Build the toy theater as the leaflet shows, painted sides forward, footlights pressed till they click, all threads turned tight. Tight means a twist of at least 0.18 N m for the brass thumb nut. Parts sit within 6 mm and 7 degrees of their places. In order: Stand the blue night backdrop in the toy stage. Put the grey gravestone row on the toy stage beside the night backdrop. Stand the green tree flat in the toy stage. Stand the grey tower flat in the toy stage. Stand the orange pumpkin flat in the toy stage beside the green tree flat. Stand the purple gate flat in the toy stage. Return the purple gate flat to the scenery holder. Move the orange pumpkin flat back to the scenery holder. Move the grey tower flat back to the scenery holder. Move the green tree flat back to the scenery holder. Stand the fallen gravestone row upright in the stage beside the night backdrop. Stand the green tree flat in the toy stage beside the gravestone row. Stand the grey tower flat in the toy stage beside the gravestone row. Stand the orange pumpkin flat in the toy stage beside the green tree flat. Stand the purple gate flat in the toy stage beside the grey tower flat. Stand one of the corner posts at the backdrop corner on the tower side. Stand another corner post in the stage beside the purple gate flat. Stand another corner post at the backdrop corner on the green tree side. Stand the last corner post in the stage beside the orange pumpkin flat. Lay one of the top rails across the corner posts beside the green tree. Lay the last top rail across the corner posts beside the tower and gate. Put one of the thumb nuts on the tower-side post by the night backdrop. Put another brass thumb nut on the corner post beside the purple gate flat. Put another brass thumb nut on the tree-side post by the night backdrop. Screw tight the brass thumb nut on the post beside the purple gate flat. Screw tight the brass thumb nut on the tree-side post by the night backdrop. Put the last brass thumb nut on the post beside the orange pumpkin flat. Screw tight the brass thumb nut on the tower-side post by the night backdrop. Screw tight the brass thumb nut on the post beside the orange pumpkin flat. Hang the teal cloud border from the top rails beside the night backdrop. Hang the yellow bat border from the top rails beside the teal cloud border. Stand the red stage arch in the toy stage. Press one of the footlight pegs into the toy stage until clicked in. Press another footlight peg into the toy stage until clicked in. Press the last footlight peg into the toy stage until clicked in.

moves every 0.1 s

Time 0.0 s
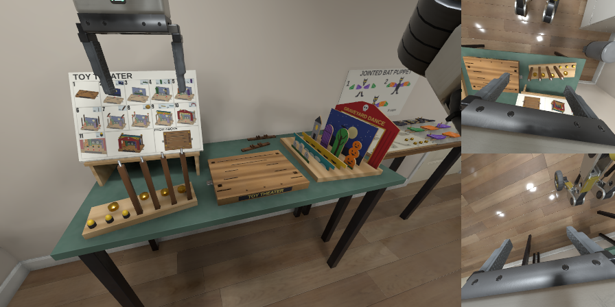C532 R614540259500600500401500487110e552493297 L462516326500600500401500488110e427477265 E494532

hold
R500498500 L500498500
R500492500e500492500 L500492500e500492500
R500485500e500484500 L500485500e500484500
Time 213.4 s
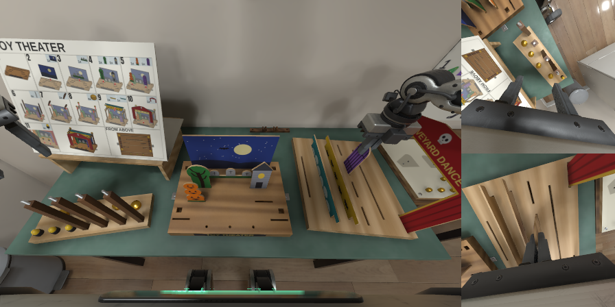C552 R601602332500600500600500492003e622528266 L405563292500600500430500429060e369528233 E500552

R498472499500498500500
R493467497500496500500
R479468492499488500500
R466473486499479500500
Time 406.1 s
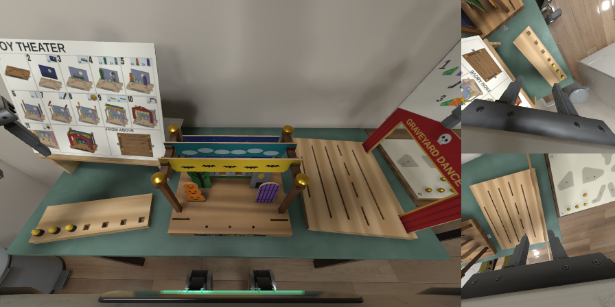C552 R624565320500600500600500492038e627526250 L405563292500600500430500429060e369527233 E500552

R504507500
R501503500500500500500
R500501500
hold
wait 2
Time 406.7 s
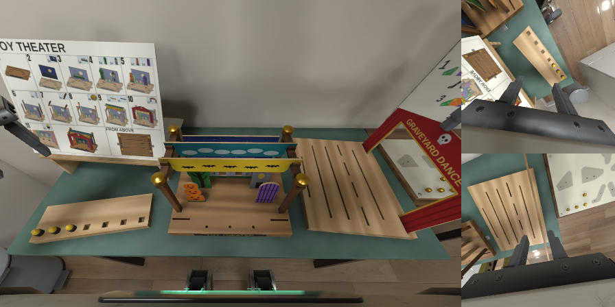C552 R625566320500600500600500492038e627526249 L405563292500600500430500429060e369527233 E500552

R500508500
R500516500
R500521501
R499521501
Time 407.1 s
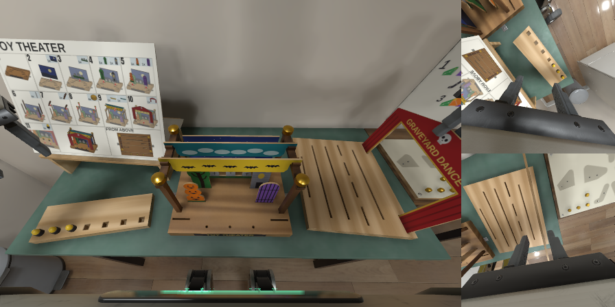C552 R625572320500600500600500492038e628527248 L405563292500600500430500429060e369527233 E500552

R499518500
R500514499
R500507500
hold
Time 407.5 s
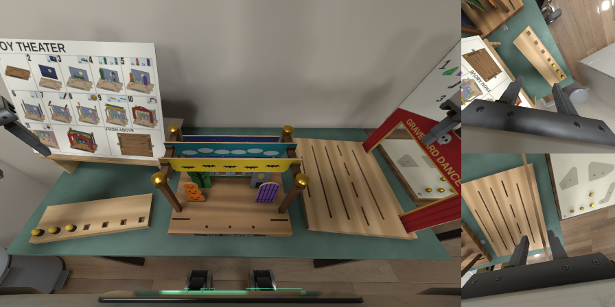C552 R625578320500600500600500492038e628528248 L405563292500600500430500429060e369527233 E500552

hold
R500500500500500500462
hold
hold
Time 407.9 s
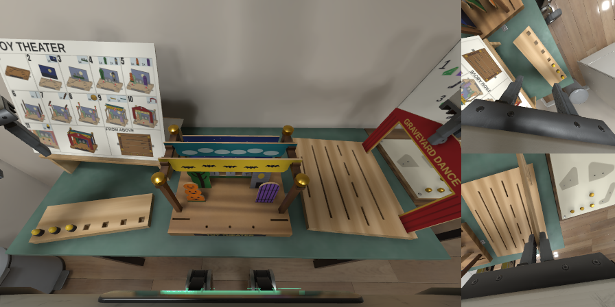C552 R625578320500600500600500492003e628528248 L405563292500600500430500429060e369527233 E500552

hold
hold
hold
R500491500
R500483500
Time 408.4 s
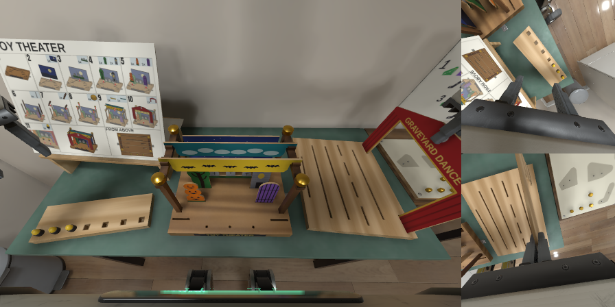C552 R625575320500600500600500492003e628528248 L405563292500600500430500429060e369527233 E500552

R499479500
R498481499500498500500
R495486494500494501500
R490492488500489502500
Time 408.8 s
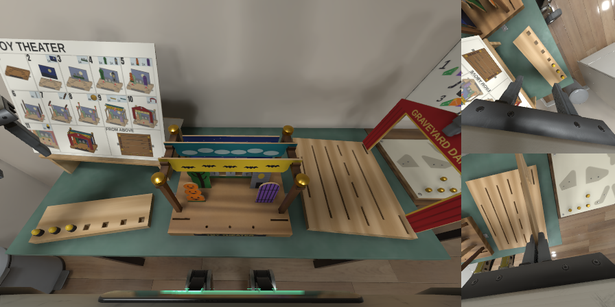C552 R623568318499600500600501498003e628527248 L405563292500600500430500429060e369527233 E500552

R485493482500482504500
R481492477499477505500
R479493475499475505500
R479493475499474505500
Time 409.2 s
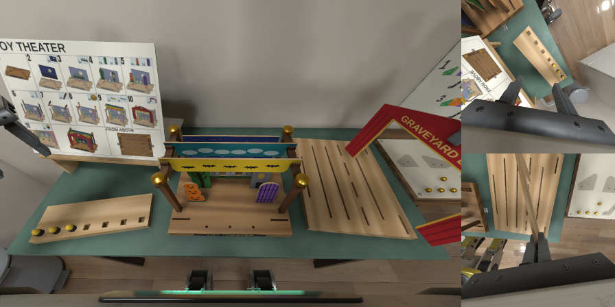C552 R615565309493600498594507532003e629526241 L405563292500600500430500429060e369527233 E500552

R479493474498474505500
R478494475497474505500
R478495475497474504500
R478495476497475504500
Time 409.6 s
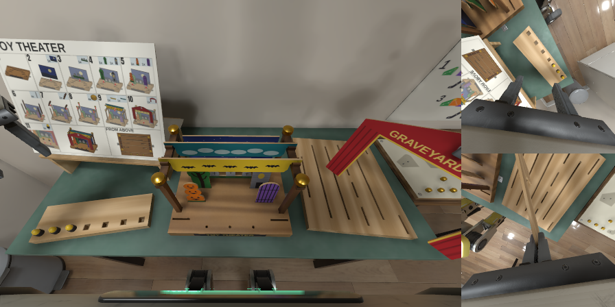C552 R606563297489599491574514566003e629526235 L405563292500600500430500429060e369527233 E500552

R477494475496475503500
R476495476496474503500
R474496477496474503500
R471496477496474503500
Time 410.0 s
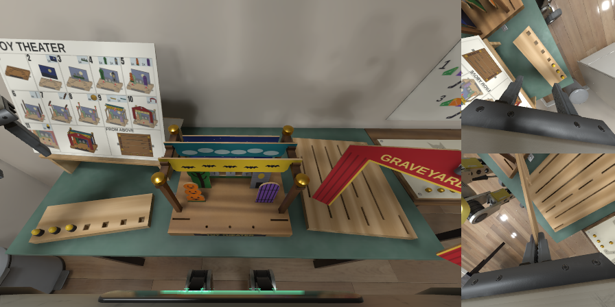C552 R595561287491598481543521588003e629526234 L405563292500600500430500429060e369527233 E500552

R465496479496474502500
R459496482497475501500
R453498487498480500500e496497532
R449500492499484500500e494493541
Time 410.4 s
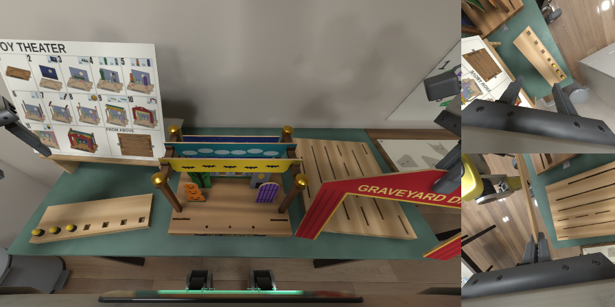C552 R576561280498597476511525596003e629526243 L405564292500600500430500429060e369527233 E500552

R446501497501489501500e490491549 Le500501500
R446502501502492501500e483492554
R446503504503495500500e478492557
R445504506504497500500e471489558
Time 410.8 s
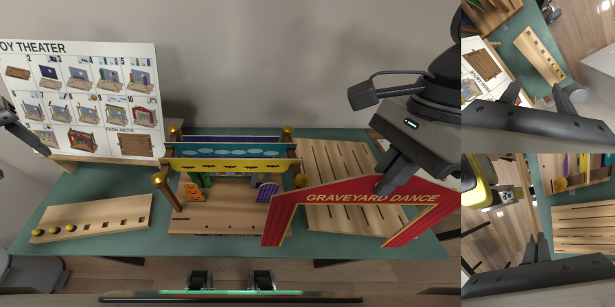C552 R553561280501598479499521598003e622522265 L405563292500600500430500429060e369527233 E500552

R445504507505499501500
R445505507505500501500
R445506508506501501500
R445506508506501501500
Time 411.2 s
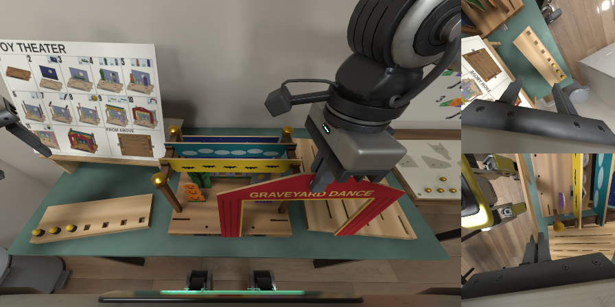C552 R530564282501599487498513599003e604518288 L405564292500600500430500429060e369527233 E500552

R445506508507501501500
R445507509507502501500e445490531
R447508509507502501500
R451508508506502501500
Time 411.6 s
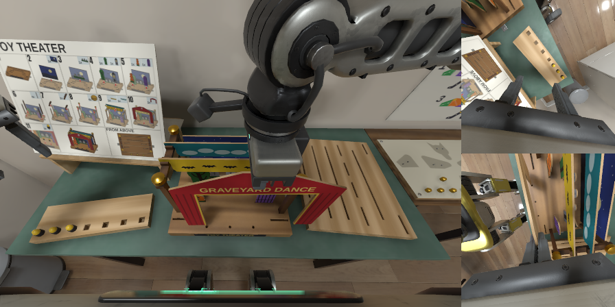C552 R508567285501600496498504600003e581515302 L405563292500600500430500429060e369527233 E500552

R463506506505502501500
R475504505
R486502504502501501500
R493502502
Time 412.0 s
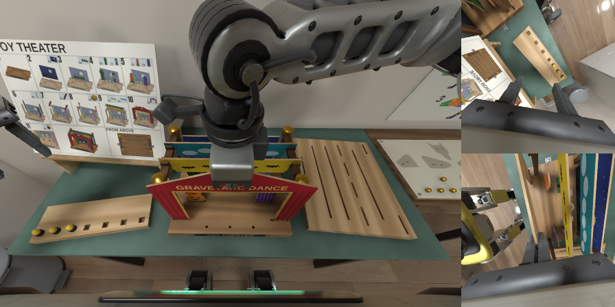C552 R499568286500600500500500600003e569514305 L405563292500600500430500429060e369527233 E500552

R497501501
hold
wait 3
R500501500
R500503500
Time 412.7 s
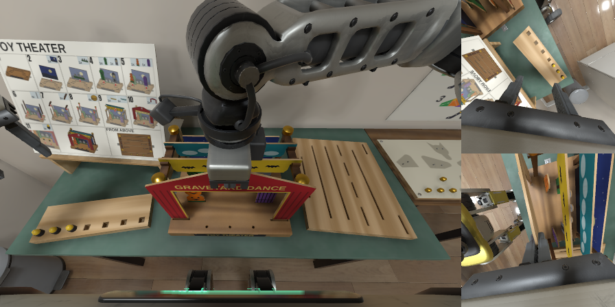C552 R498569287500600500500500600003e568514305 L405563292500600500430500429060e369527233 E500552

R500505500
R500506500
R499506500
R499505500
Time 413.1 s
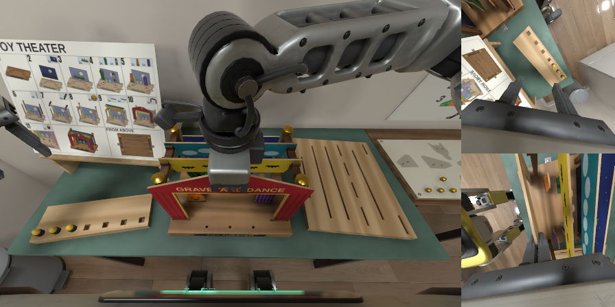C552 R498571287500600500500500600003e568516306 L405563292500600500430500429060e369527233 E500552

R500505500
R500506500
R500506500
R500505500
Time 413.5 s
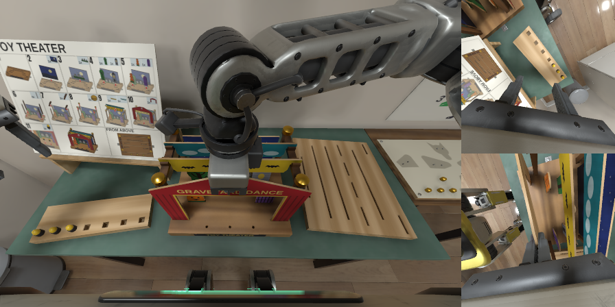C552 R498574287500600500500500600003e568517306 L405563292500600500430500429060e369527233 E500552

R500505500
R500505500
R500504500
hold
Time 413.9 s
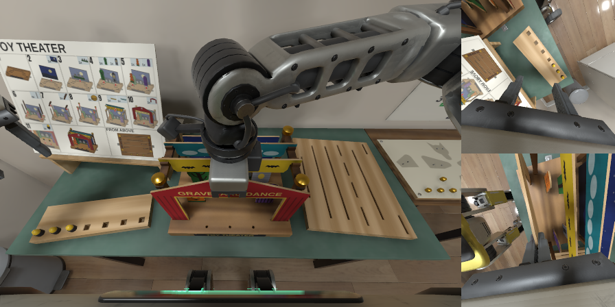C552 R498576287500600500500500600003e568518306 L405563292500600500430500429060e369527233 E500552

hold
R500500500500500500521
hold
hold
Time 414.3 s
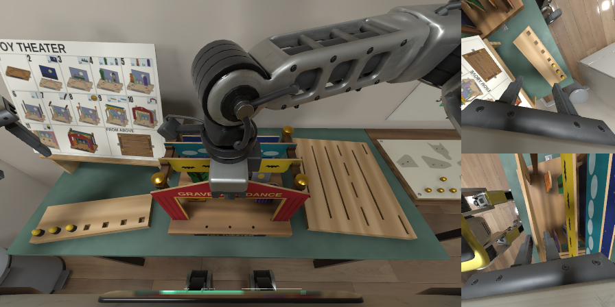C552 R498576287500600500500500600024e568518306 L405563292500600500430500429060e369527233 E500552

hold
hold
R500494500
R500487500
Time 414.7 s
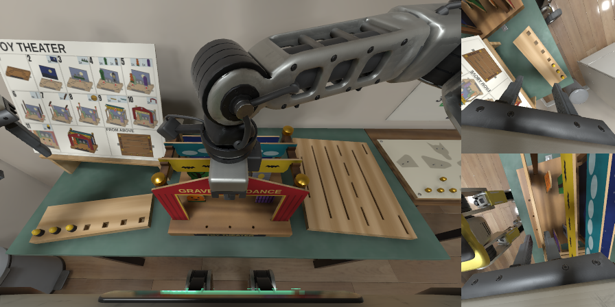C552 R498575287500600500500500600024e568518306 L405563292500600500430500429060e369527233 E500552

R500479500
R500473500
R500476500
R500483500
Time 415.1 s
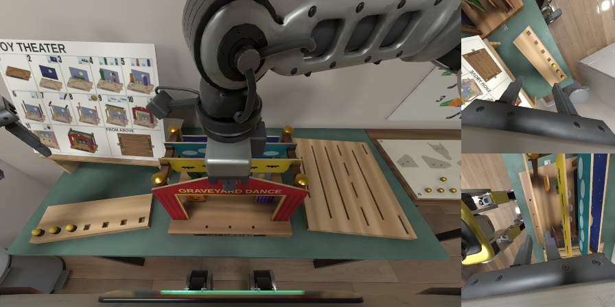C552 R498565287500600500500500600024e568513305 L405563292500600500430500429060e369527233 E500552

R500491500
hold
hold
hold
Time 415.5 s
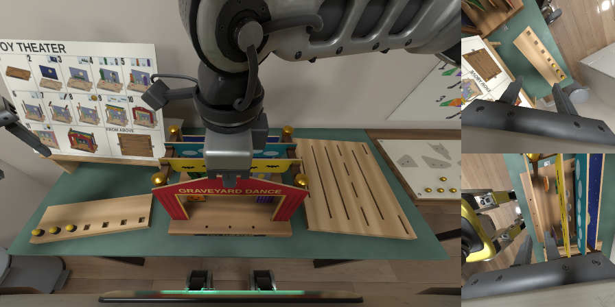C552 R498563287500600500500500600024e568512305 L405563292500600500430500429060e369527233 E500552

B494500500
B481500500
B465500499
B453500499
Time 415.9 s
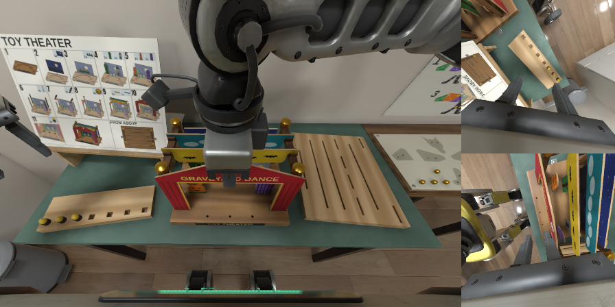C552 R498563287500600500500500600024e568512307 L405563292500600500430500429060e369527235 E500552

B446500498
B447500498
B454500499
B467500500
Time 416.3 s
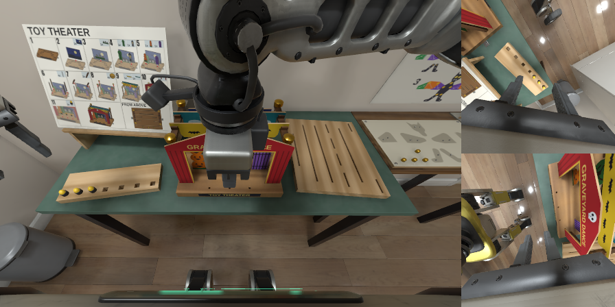C552 R498563287500600500500500600024e568512307 L405563293500600500430500429060e369527235 E500552

B484500500
hold
hold
hold
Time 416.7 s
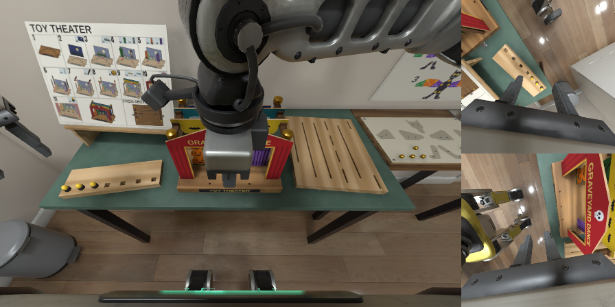C552 R498563287500600500500500600024e568511304 L405563292500600500430500429060e369527232 E500552

hold
hold
hold
R506493500500499500500 L497509504501503501500
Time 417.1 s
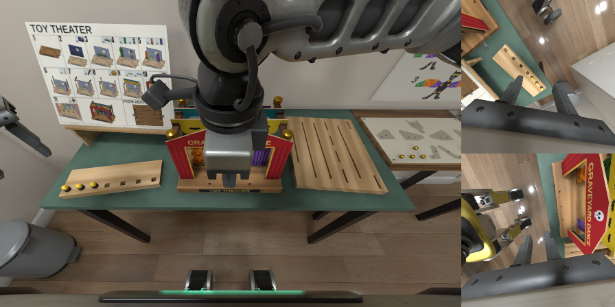C552 R498563287500600500500500600024e568512305 L405564293500600500429500429060e369527233 E500552

R513485501500497500500 L493520508503506503500
R527482502500493500500 L489532512505509504500
R541484502500490500536 L486541516507512505469
R549488503500488500500 L484547519508514506500
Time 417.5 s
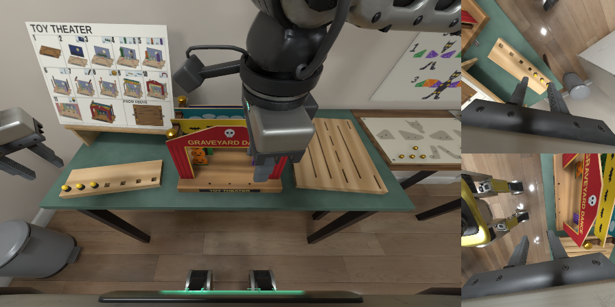C552 R512556288499600500489500599054e580510301 L400579299494599508420500441029e369528231 E500552

R552491503500487500500 L483549520508515506500
R553494503499487499500 L483549520509515505500
R554496503499487499500 L484548521510515504500
R554498504500486499500 L484547520509515504500
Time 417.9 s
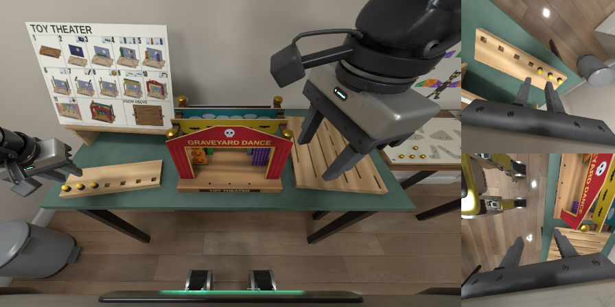C552 R535553289499600500469500595060e602515289 L393600307490597522408500460029e369528231 E500552

R554500504500486499500e546513455 L486544518509514504500
R554501503500487500500 L490533514507510502500
R554502503500487500500 L493521510505507501500
R554504503500486499500 L496512506503504501500
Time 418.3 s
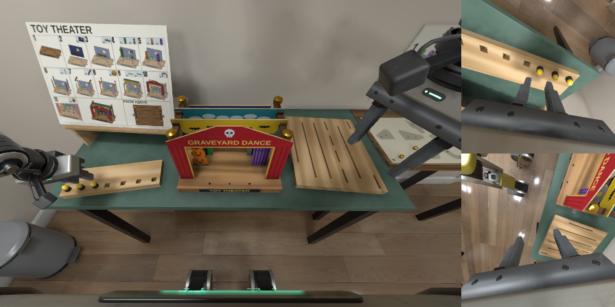C552 R558554291499600500451499587060e620522268 L388613312491594532404500473029e369529235 E500552

R553505504499486499500 L498507503
R553507504500487499500
R552510504500487500500
R547514503500488500500
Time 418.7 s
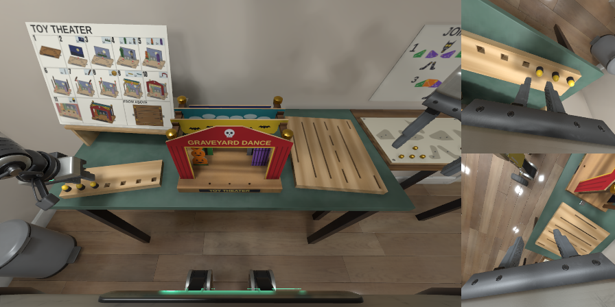C552 R581557293499600500435500576060e628525246 L388614313491594533404500474029e369530235 E500552

R540517502500490499500
R525516502500493499500
R512513501
R504507501
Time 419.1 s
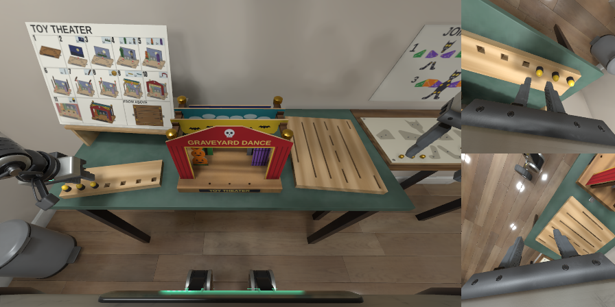C552 R590564293500600499429500571060e629526235 L388614313491594533404500474029e369530235 E500552

hold
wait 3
R499500500
R499500501
hold
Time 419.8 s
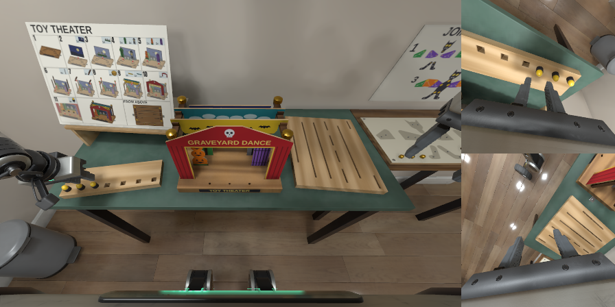C552 R590564293500600500429500571060e629526235 L388614313491594533404500473029e369530235 E500552

hold
hold
L500507500
L500514500
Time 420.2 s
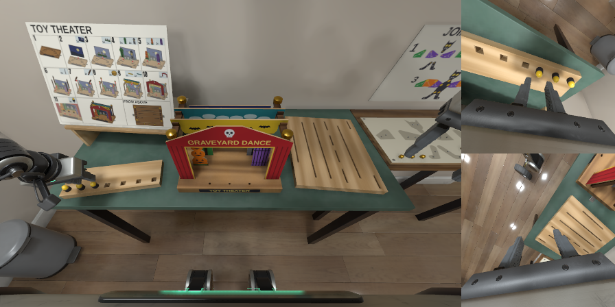C552 R590564294500600500429500571060e629526235 L388616313491594533404500473029e369530236 E500552

L500519500
L500520500
L500516500
L501512500
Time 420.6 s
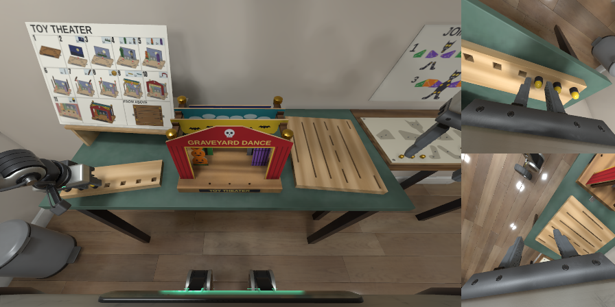C552 R590564294500600500429500571060e629526235 L388623313491594533404500474029e369531240 E500552

L500506500
L500502500
hold
L500500500501501500471
hold
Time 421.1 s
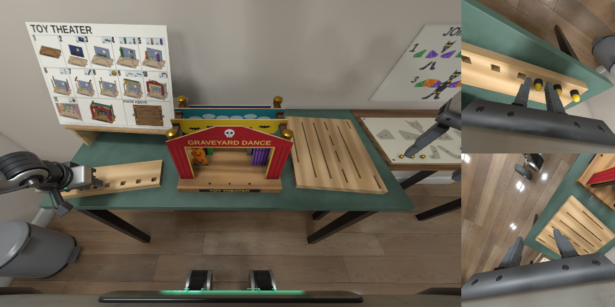C552 R590564294500600500429500571060e629526235 L388624313491594533403500474017e369531240 E500552

L500500500500500500500
hold
hold
L500500500
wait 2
L500491500
